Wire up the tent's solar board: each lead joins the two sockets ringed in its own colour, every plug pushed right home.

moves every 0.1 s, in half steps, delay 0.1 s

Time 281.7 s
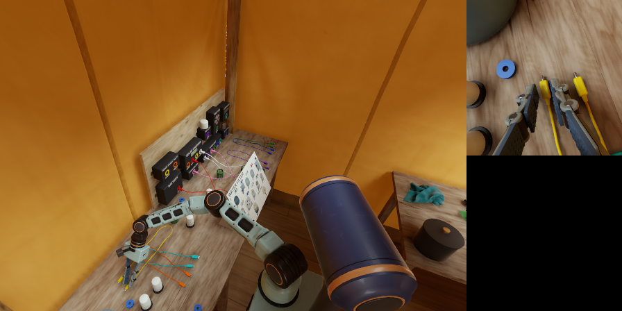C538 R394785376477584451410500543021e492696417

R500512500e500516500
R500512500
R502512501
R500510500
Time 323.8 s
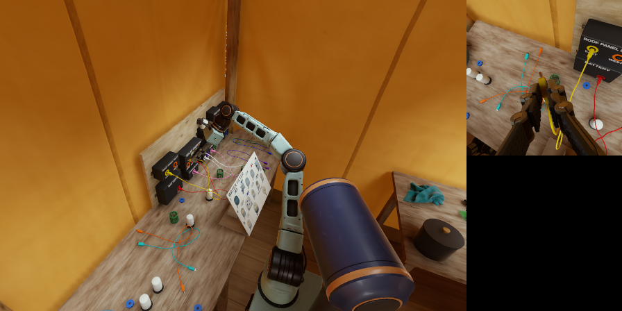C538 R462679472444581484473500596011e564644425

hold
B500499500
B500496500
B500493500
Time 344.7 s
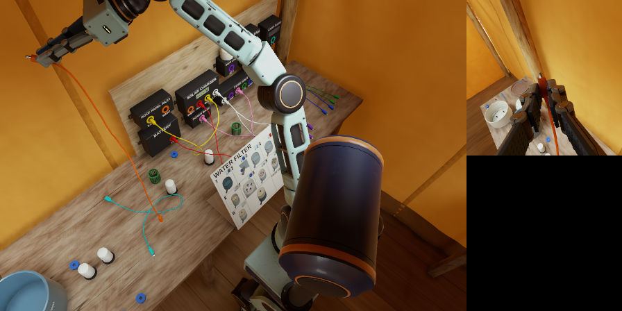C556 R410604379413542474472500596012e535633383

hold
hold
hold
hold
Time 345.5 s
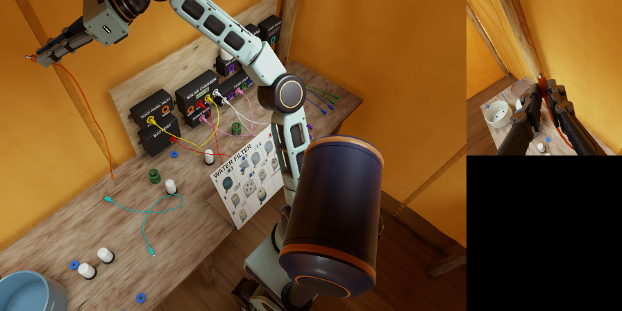C556 R410604379413542474472500596012e535633383

hold
hold
hold
hold
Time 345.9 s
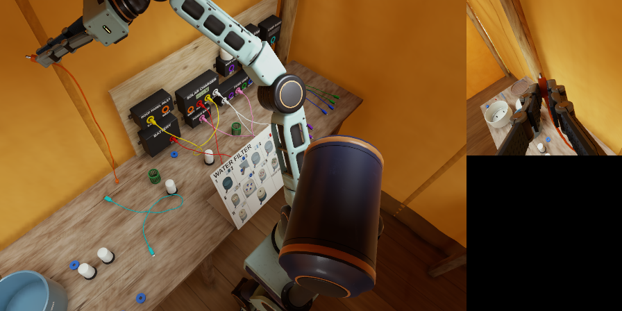C556 R410604379413542474472500596012e535633383

hold
hold
hold
hold
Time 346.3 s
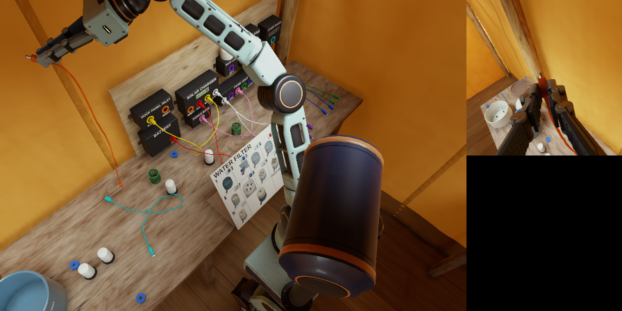C556 R410604379413542474472500596012e535633383

hold
hold
hold
hold
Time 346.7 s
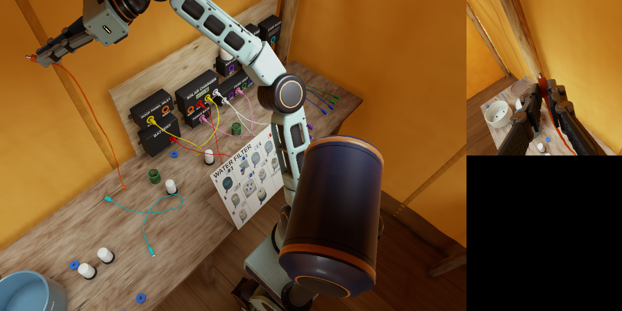C556 R410604379413542474472500596012e535633383

hold
hold
hold
hold
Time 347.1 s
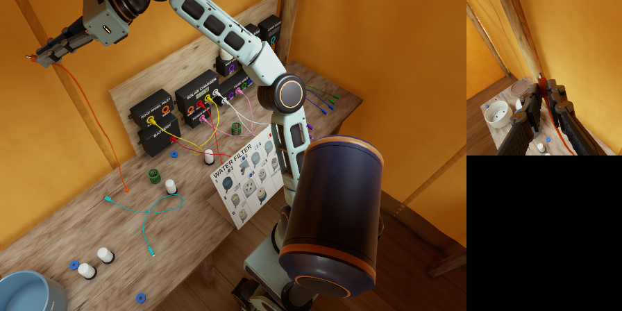C556 R410604379413542474472500596012e535633383

hold
hold
hold
hold
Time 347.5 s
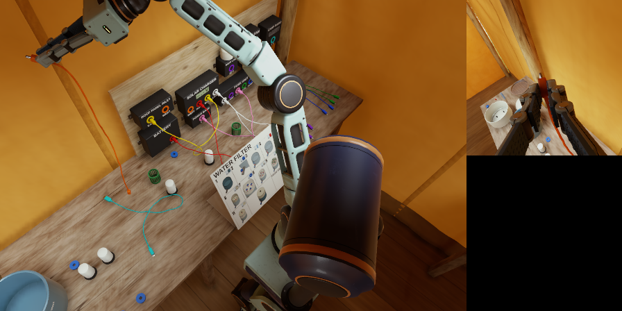C556 R410604379413542474472500596012e535633383

hold
hold
hold
hold
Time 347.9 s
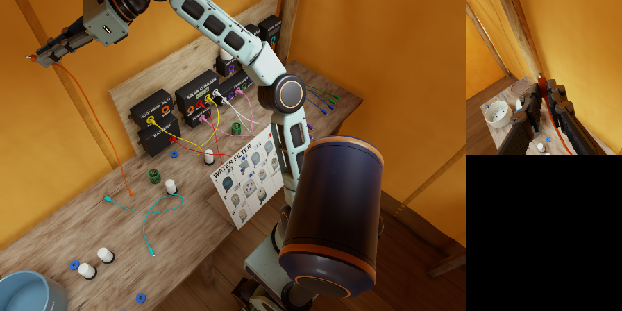C556 R410604379413542474472500596012e535633383

hold
hold
hold
hold
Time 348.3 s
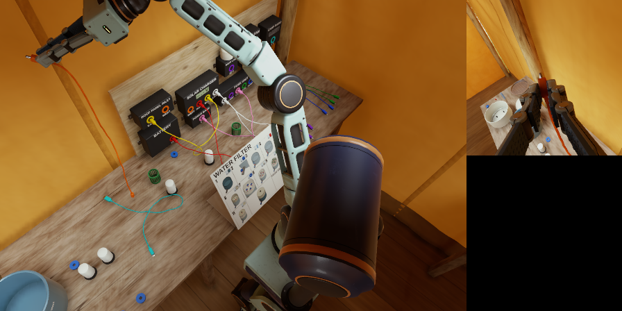C556 R410604379413542474472500596012e535633383

R514520490502500490500
R532542478506498480500
R550560466510498472500
R560574460510498466500e536484488
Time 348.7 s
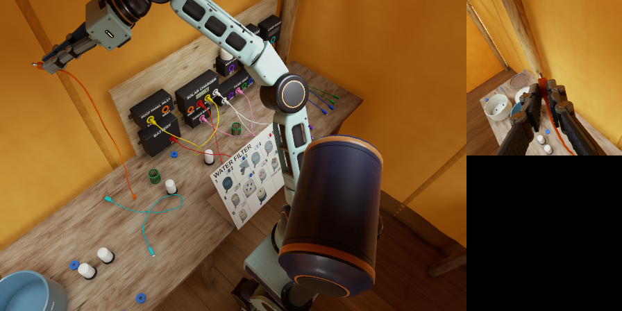C556 R413609377416549475471500596012e538632382

R566584456510498462500e532484486
R570590456512496458500
R572594460512496458500
R572594470510498460500
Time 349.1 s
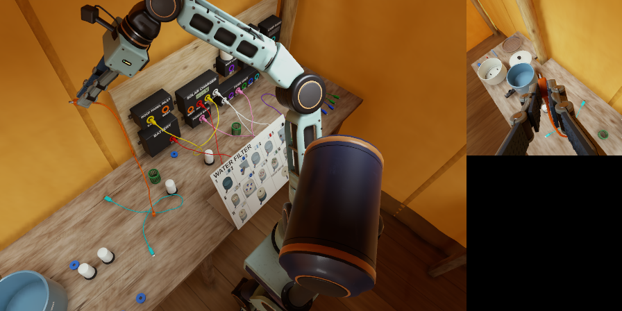C556 R427627368433571479470500595012e546628379

R570598490510502464500
R566600512508506470500e536500500
R558596536504512478500e546508512
R548588560502520488500e554510516
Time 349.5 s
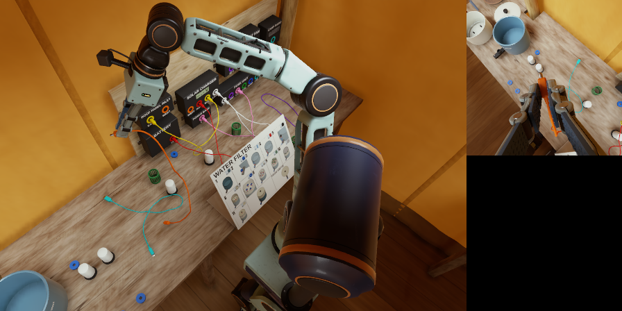C556 R442648366453587487472499596012e554626377

R538578580500526496500
R530570590500528500500
R524566598500530502500
R520564600500532504500
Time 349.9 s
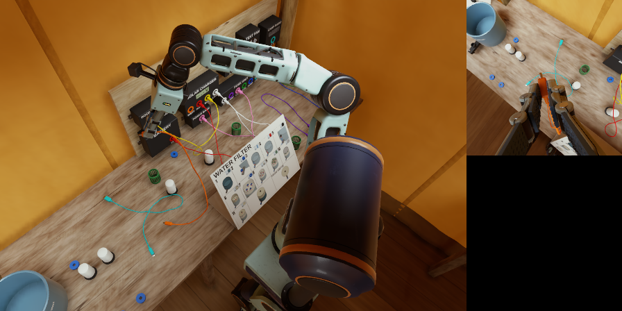C556 R450666382455589495490500599012e566629380

R520564600500532504500
R520566600502532504500
R516570596502532504500
R512574592502532504500
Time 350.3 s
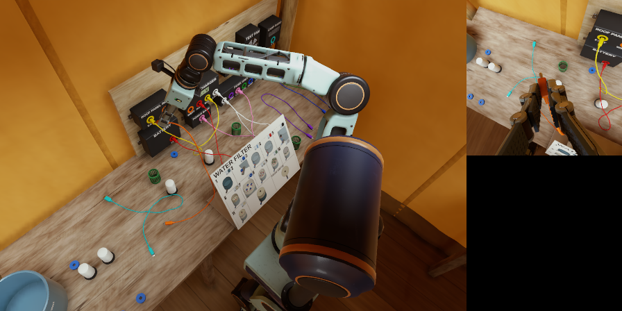C556 R454680404453588506513501599012e573631381

R508580588502530504500e498504508
R506584584504530504500e490504510
R502590578504530504500
R500594574504530504500
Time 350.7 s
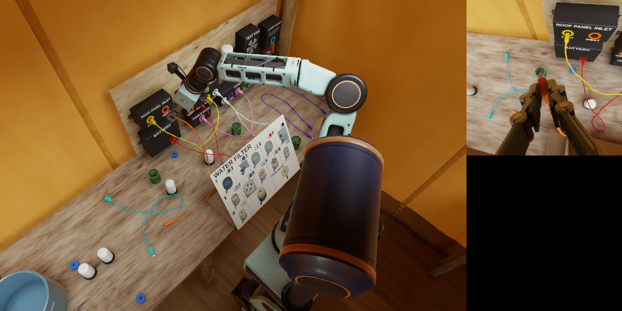C556 R456698423453587517536501593012e573632383

R496596570504530504500
R492598566502528502500e448508518
R488596564502528502500e440516528
R484594566504526502500e434520530
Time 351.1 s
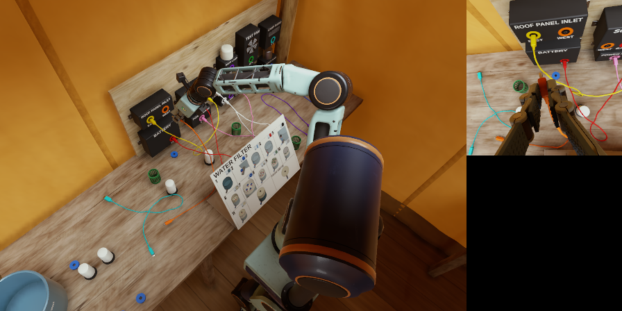C556 R456719439456585528555501583012e564633387

R472582566504520502500e432530536
R462564564504514502500e436540540
R460540554
R464522538502504500500
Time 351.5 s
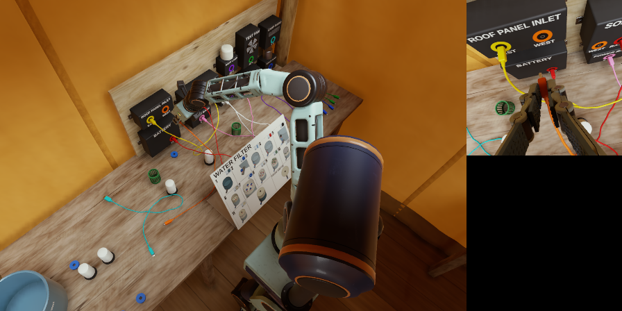C556 R451737453460584536567500574012e551640395

R478506520
R490500506
hold
hold
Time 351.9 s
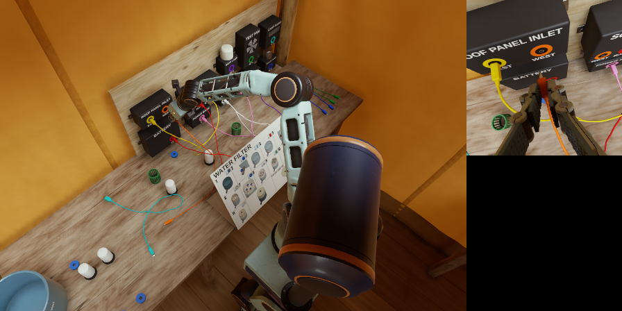C556 R445740459461584537569500573012e546645399

hold
hold
R496500512500500502500
R492500522
R490500526
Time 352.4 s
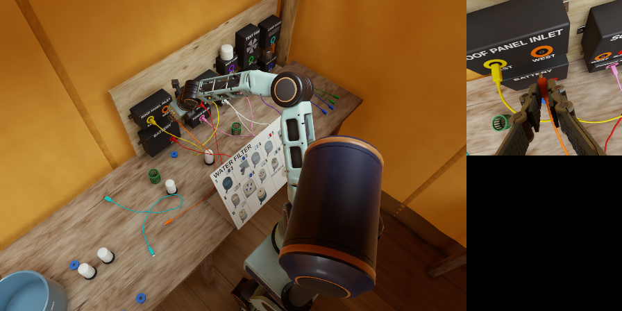C556 R445740459460584538569500573012e546645399

R488500524
R486500518502500502500
R488500514
R488498512
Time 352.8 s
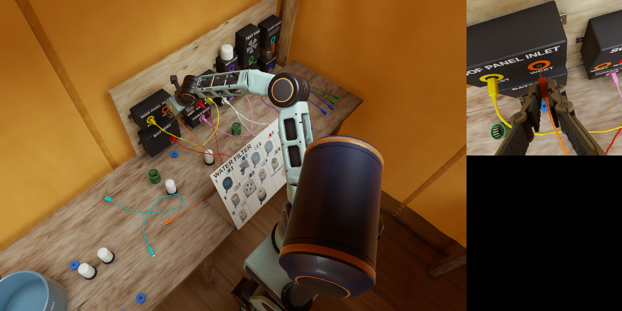C556 R443740465460583537569501573012e544649402

R490500510
R490500510
R492500510
R490500510
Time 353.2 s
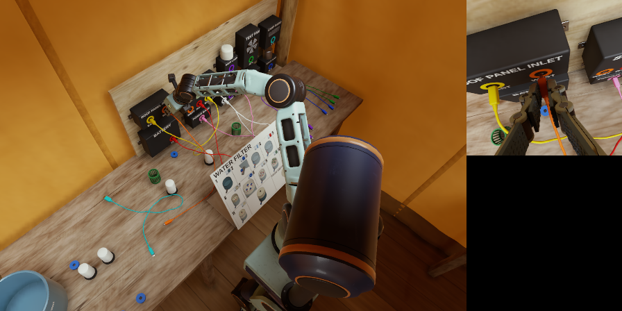C556 R440740467460583538569500573012e542651403

R488498512
R484498514
R484498514
R488500512
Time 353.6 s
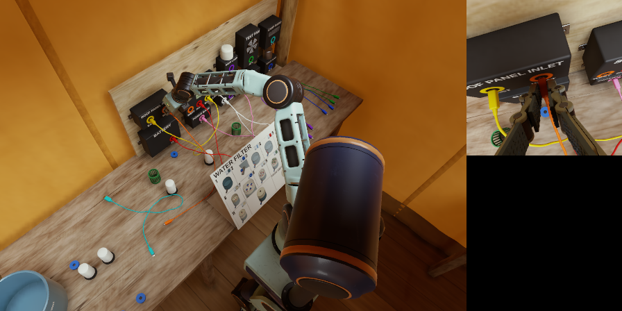C556 R439740468460584537569500573012e541653404

R488500512
hold
hold
R494500506
R498500502502500502523
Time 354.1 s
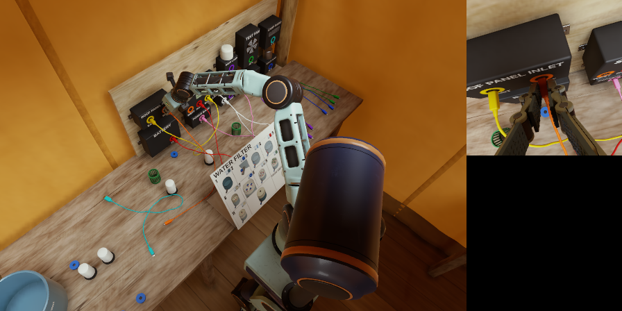C556 R439740468460584537569500573012e541653404

R500500500
hold
hold
hold
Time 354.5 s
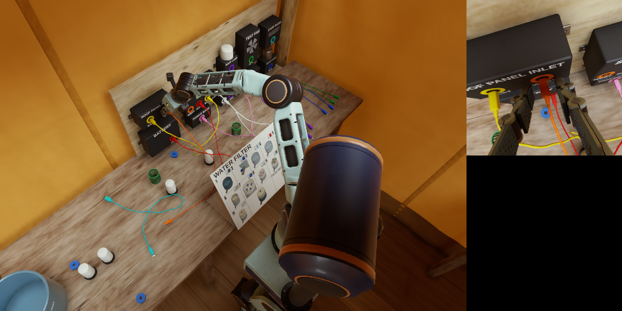C556 R439740468460583538569500572035e541652404

hold
R502498498e506500502
R510484486e514486494
R520476468e522468480
R534490438500496500500e532454466
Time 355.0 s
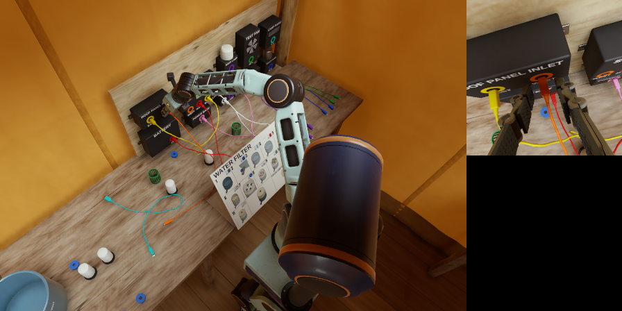C556 R440739467460583538569500572035e543651403

R548518414500490500500e540448460
R546532400498480498500e540458464
R534534390496472496500e538470474
R516528384496466494500e534484486
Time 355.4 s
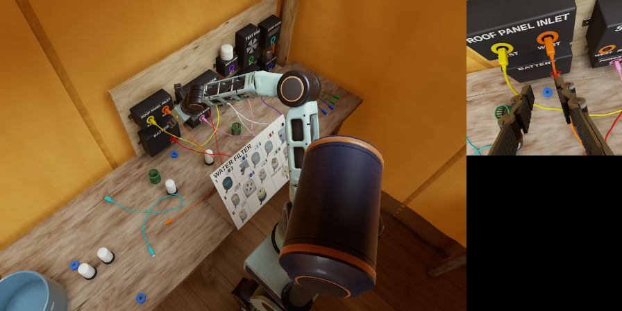C556 R449741450457583535563500578035e550640395

R502520380496462494500
R488512378496456494500
R478508376496452494500
R476506380496452492500e512526528
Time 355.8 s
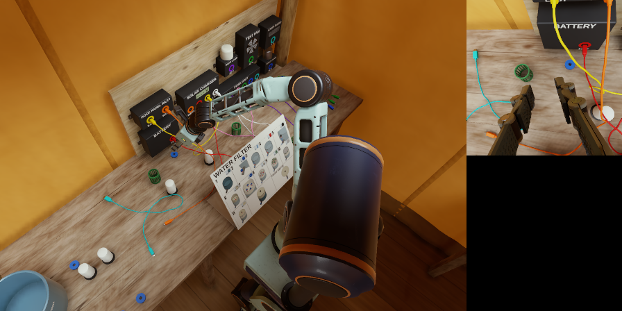C556 R451745424453586521539499592035e556637392

R474504380496452492500e504532534
R474506380498450492500e492534534
R474514380498450494500
R474532388498450494500
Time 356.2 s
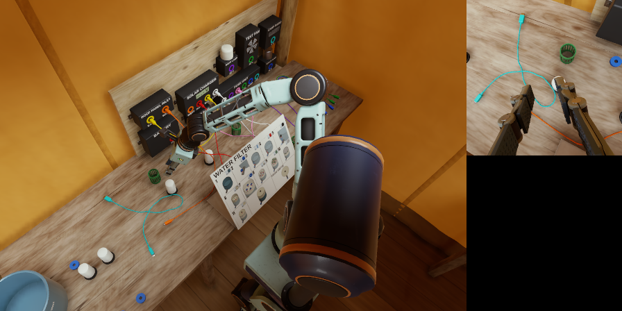C556 R446747398454589503504499600035e556642397

R478554400500452494500
R484584424500454494500
R490606448500458494500e438582546
R496614476502462494500e448592546
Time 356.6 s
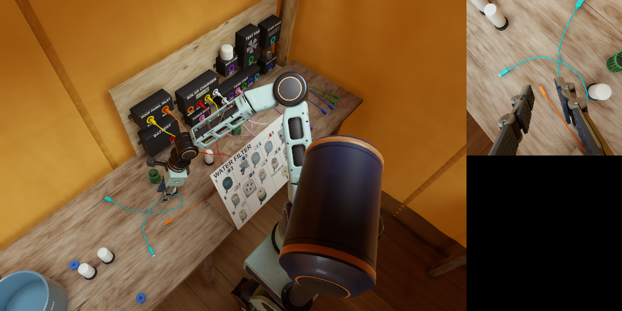C556 R442758377460591487468500595035e544652405

R500618492502466496500
R502612500502472498500
R502602500502478498500
R502580500e472554512
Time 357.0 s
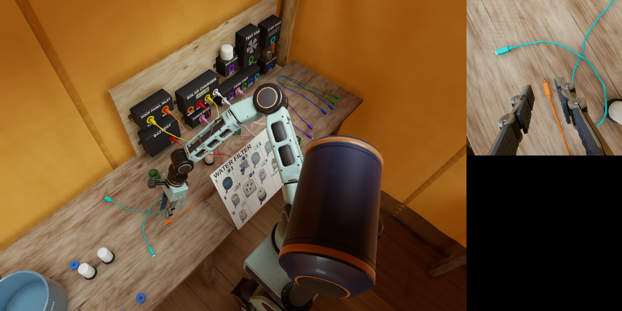C556 R441783373468592478445500583035e534672413

R500556500
R502528502
R500508500
hold
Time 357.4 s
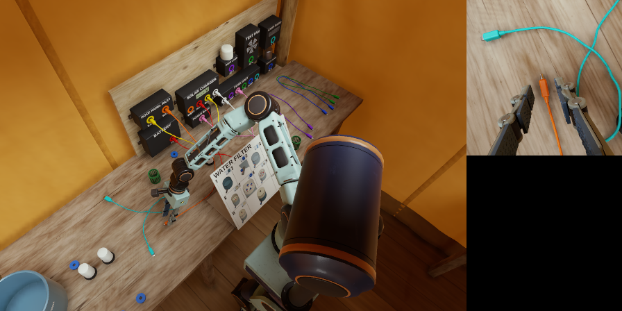C556 R441797373469593477441500581035e530680415

hold
R500500500500500500487
R502504500500502500500
R502506498500504498500
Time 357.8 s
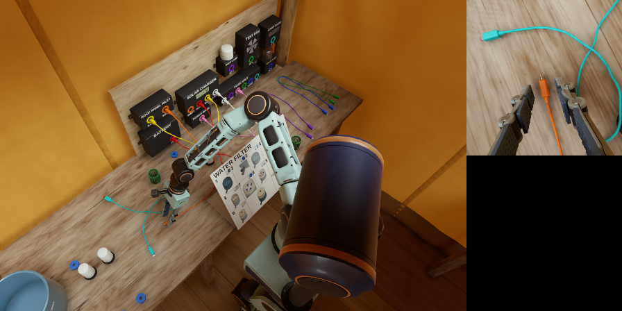C556 R441796373469593478441500581034e529680415

R502508498500506498500
R502508498500506500500
R502510500500504500500
R502510500
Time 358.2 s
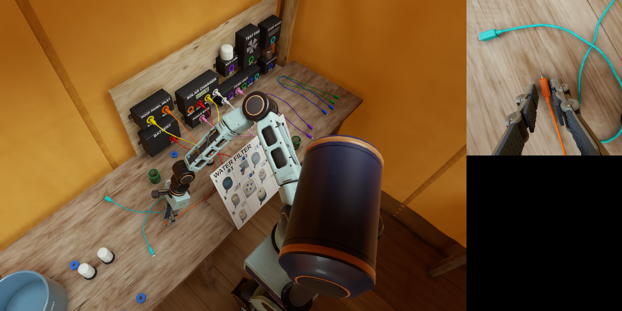C556 R442798373469593479444500583022e528679414

R500512500
R500512500
R500512500
R500512500
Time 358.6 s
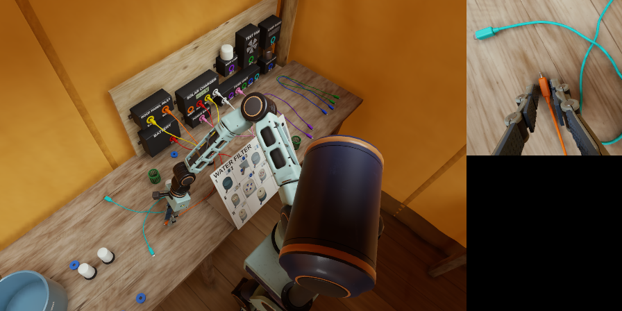C556 R442801373469593479445500583022e527680414

R500510500
R500510500
R500500500
hold
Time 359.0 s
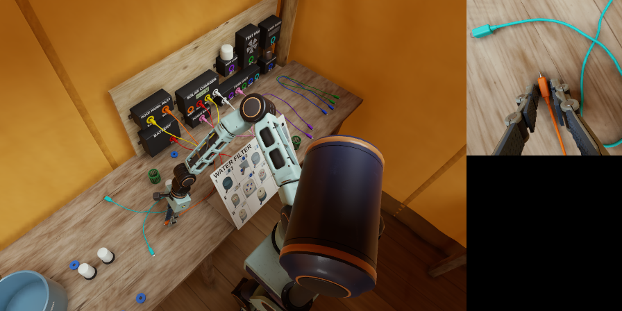C556 R442802373469593479445500583022e526681414

hold
hold
hold
hold
R500500500500500500478
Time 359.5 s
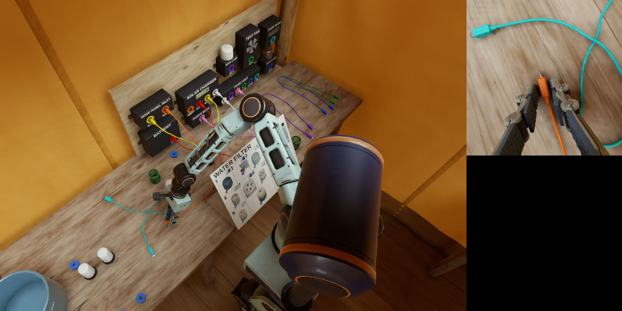C556 R442802373469593479445500583022e526681414

hold
hold
hold
hold
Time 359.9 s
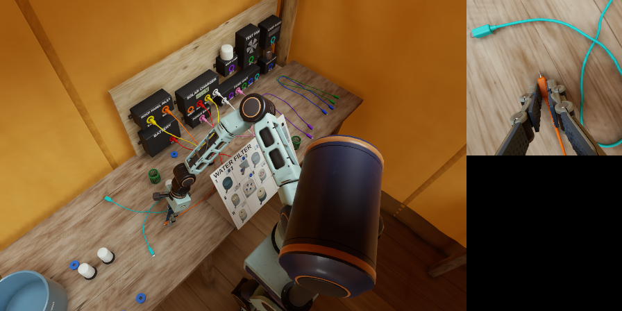C556 R442802373469593479445500583011e526681414

hold
hold
hold
R500478500502500500500
R500450502
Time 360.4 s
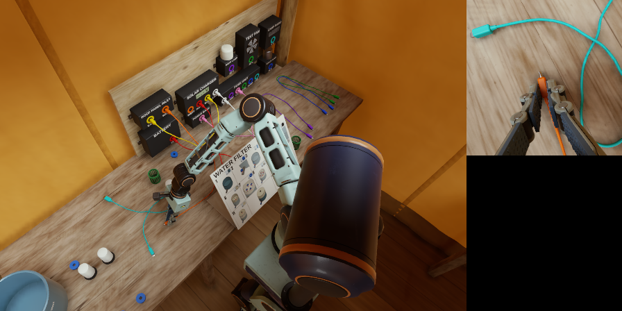C556 R442802373469593479445500583011e526681414

R498422508500504500500
R494402514500508500500e544450496
R490390524500510500500
R488386532498512500500
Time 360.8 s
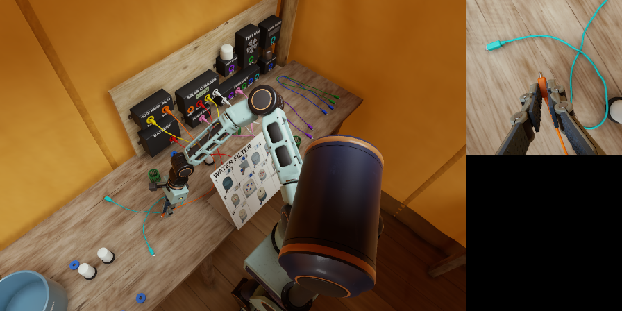C556 R441783375468593482448499586011e532671412

R488386538498516500500
R488384542500518500500e542454484
R492386544500518500500
R498388548498520502500
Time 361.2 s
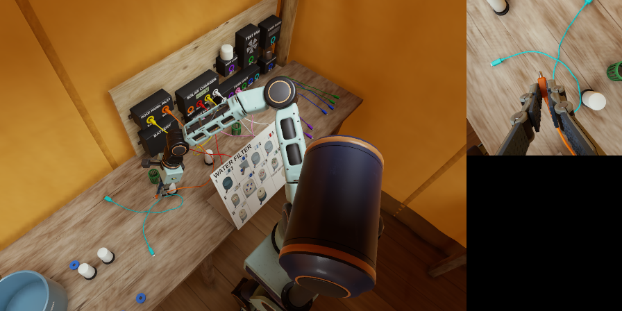C556 R439759383466593485459499591011e541660409

R504390554498522502500
R512394558500522500500e542464478
R518398564500524500500e546468480
R524402566500524504500e548470478
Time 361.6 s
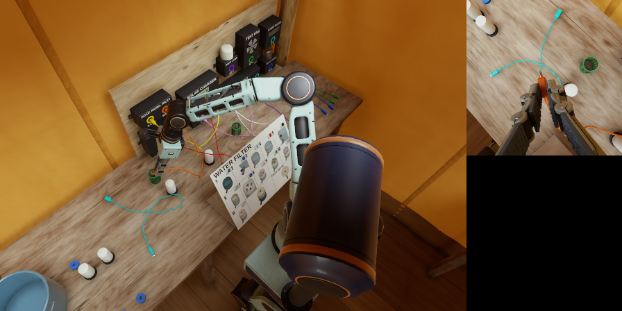C556 R440735395463593491474499597011e551650404

R530406570500524504500
R534408574498526504500
R534410574498526504500
R536410574500526504500e534480476
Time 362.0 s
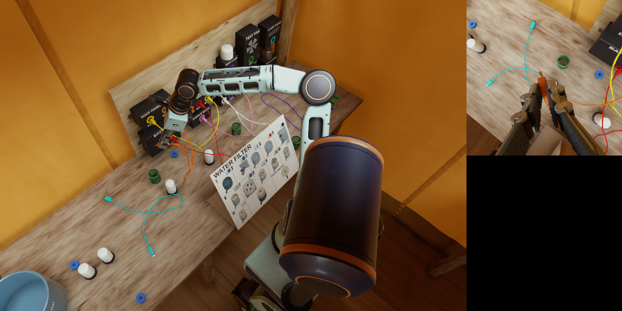C556 R447714411459591497493500600011e561644399

R538412574502526504500e528482478
R538414576500526504500
R542420580500526502500
R546434584502526502500
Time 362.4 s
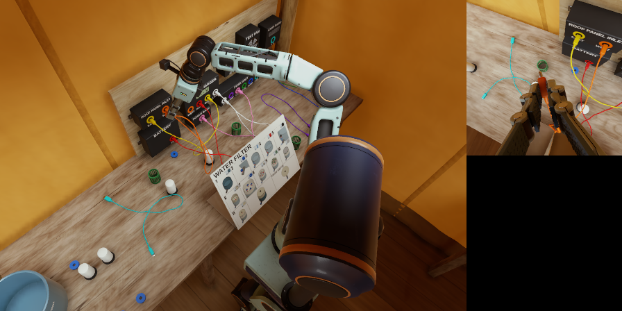C556 R455694427457590505512500599011e568640394

R552460592502528502500
R560488600502528502500e518508506
R560528596500526500500
R558560586500524498500
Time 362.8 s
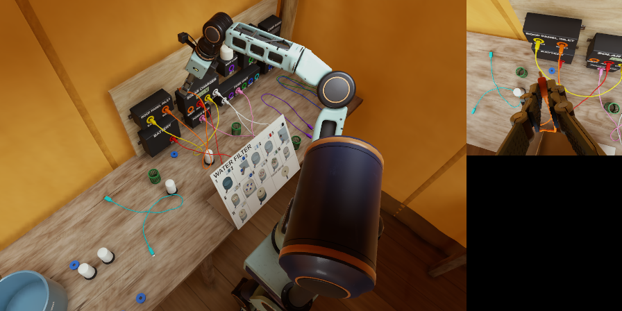C556 R467688447457589514532500595011e571639392

R550578572500524496500
R546592564500524496500
R538598556500522496500e510524520
R534604552498522496500e506530526
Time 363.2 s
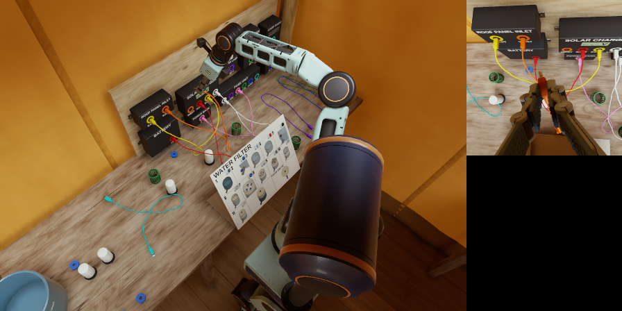C556 R478706463463590521548500588011e574643396

R526610546498520496500e496530526
R516614538498520496500e488530528
R502616526500518498500e480530528
R488618516500516498500e472530528
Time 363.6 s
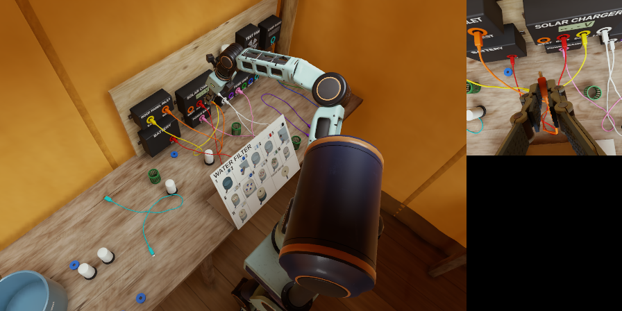C556 R482730473468592524561500579011e574650402

R478616508500514498500e462532530
R466614508500512500500e454538532
R456598518502508500500e446548534
R450578530
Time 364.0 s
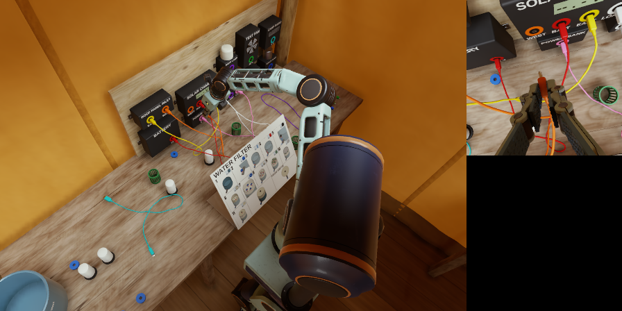C556 R477755475472592526568500573011e566658409

R452550536
R462526534
R480508518
R492502506
